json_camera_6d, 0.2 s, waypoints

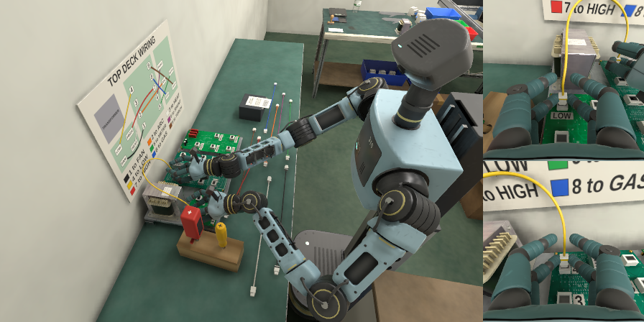R -250 33 970, -96 7 28, 16 -67 72, 17, tips 19 -16 131, 19 16 131, -19 13 131, -19 -11 130. L -164 150 861, -91 13 39, 17 -74 65, 18, tips 18 17 131, 19 -17 131, -19 -13 130, -19 11 131. Base. Camera 822, 0 -68 -73
{"right": {"position": [-0.250, 0.033, 0.970], "rotation": [-0.244, -0.736, -0.631, 0.162, -0.673, 0.722], "gripper": 0.017, "thumb": [0.019, -0.016, 0.131], "index": [0.019, 0.016, 0.131], "middle": [-0.019, 0.013, 0.131], "ring": [-0.019, -0.011, 0.130]}, "left": {"position": [-0.164, 0.150, 0.861], "rotation": [-0.371, -0.661, -0.653, 0.174, -0.740, 0.650], "gripper": 0.018, "thumb": [0.018, 0.017, 0.131], "index": [0.019, -0.017, 0.131], "middle": [-0.019, -0.013, 0.130], "ring": [-0.019, 0.011, 0.131]}, "base": [0.000, 0.000, 0.000]}

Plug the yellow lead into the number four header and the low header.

{"right": {"position": [-0.246, 0.035, 0.972], "rotation": [-0.248, -0.735, -0.631, 0.164, -0.674, 0.721], "gripper": 0.017, "thumb": [0.019, -0.017, 0.131], "index": [0.019, 0.016, 0.131], "middle": [-0.019, -0.030, 0.098], "ring": [-0.019, 0.030, 0.097]}, "left": {"position": [-0.161, 0.152, 0.863], "rotation": [-0.374, -0.660, -0.651, 0.174, -0.740, 0.650], "gripper": 0.018, "thumb": [0.018, 0.017, 0.131], "index": [0.019, -0.017, 0.131], "middle": [-0.019, 0.028, 0.099], "ring": [-0.019, -0.030, 0.098]}, "base": [0.000, 0.000, 0.000]}
